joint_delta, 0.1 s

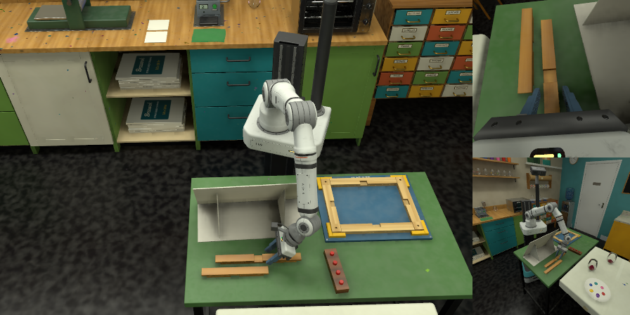R joints -25 59 88 -49 49 -46, 641 135 26, 19 -54 -82, -94 -34 0, 44. Torso joints 610. Base. Camera 1586 328 1470, -68 -23 -70, -31 95 -1

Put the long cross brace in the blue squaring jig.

R500507496497497505500 B500500500
